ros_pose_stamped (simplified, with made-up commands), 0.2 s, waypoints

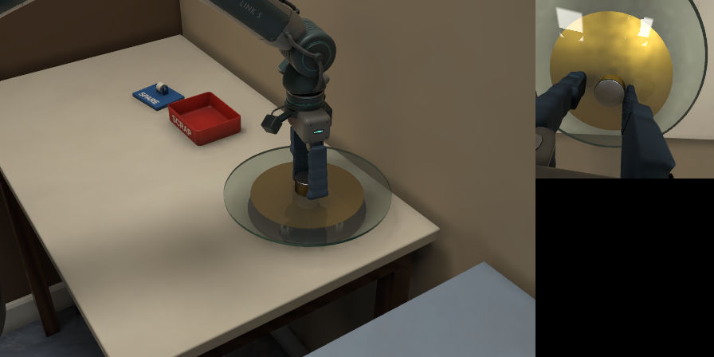R 713 65 62, -1 0 -100, -5 100 0, 58. Base. Camera 375 -898 777, 22 79 -58, 96 -28 -2
pose: {position: {x: 0.7134, y: 0.0646, z: 0.0625}, orientation: {x: 0.027, y: -1.000, z: 0.000, w: 0.006}}
gripper: {position: 0.0580}
base: {forward: 0.0000, left: 0.0000, turn_left: 0.000}

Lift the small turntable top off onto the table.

pose: {position: {x: 0.7124, y: 0.0647, z: 0.0621}, orientation: {x: 0.027, y: -1.000, z: -0.001, w: 0.006}}
gripper: {position: 0.0030}
base: {forward: 0.0003, left: -0.0008, turn_left: 0.000}
